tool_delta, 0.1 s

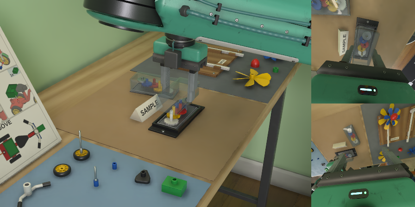R 50 264 1055, 0 100 0, 55 0 83, 110. L 55 435 869, 0 100 0, 87 0 -49, 53. Camera 503, 0 47 88, 100 -1 0

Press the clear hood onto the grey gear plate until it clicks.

R500500500500500500500 L501501504500500500494
